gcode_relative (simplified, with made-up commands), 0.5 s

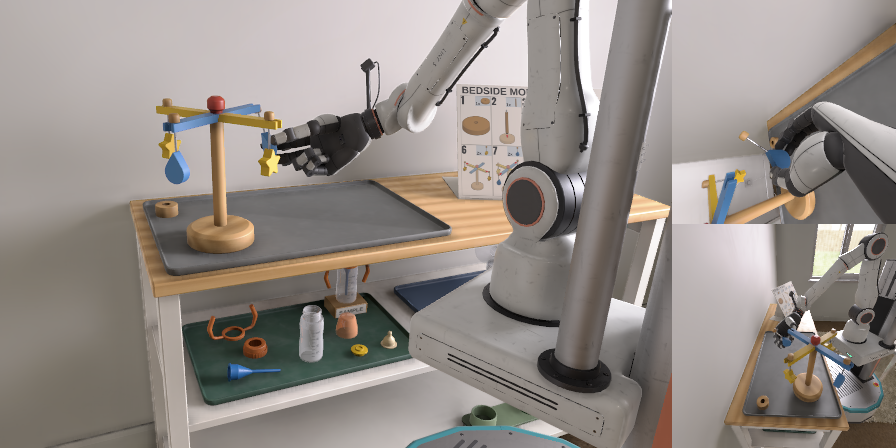R 637 81 162, 30 95 -8, 74 -28 -61, 30, tips 21 39 176, 33 89 177, 9 92 178, -15 61 79, -31 59 73. Camera -208 819 431, 62 -69 -36, -73 -68 4

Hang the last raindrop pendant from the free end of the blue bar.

G91 G1 X5.2 Y6.8 Z3.9 A-0.4 B-14.5 C13.4 S15.3
